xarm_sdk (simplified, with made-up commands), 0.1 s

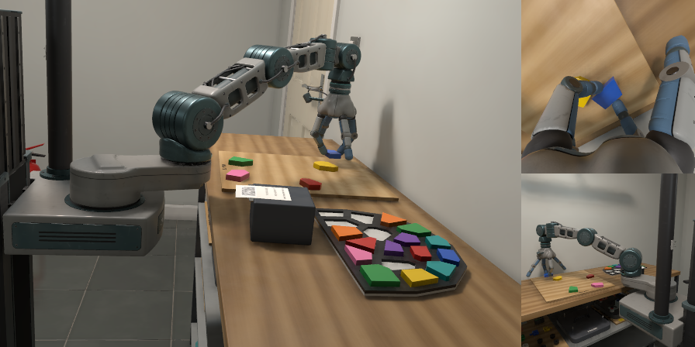R 641 356 59, 0 0 -100, 100 9 0, 30, tips 0 -25 158, 115 0 145, 0 24 158, -115 0 146. Base. Camera 187 -1038 359, 17 95 -26, 98 -15 9
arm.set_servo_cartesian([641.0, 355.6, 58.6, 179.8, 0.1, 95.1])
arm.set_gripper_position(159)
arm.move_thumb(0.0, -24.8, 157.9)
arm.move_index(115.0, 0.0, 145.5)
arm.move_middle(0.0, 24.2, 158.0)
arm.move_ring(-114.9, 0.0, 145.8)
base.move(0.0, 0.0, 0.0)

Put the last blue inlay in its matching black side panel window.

arm.set_servo_cartesian([630.3, 314.0, 78.2, 180.0, 0.0, 87.6])
arm.set_gripper_position(80)
arm.move_thumb(0.0, -21.4, 156.8)
arm.move_index(114.2, 0.0, 146.7)
arm.move_middle(0.0, 18.5, 156.0)
arm.move_ring(-114.8, 0.0, 145.5)
base.move(0.1, 0.0, 0.0)
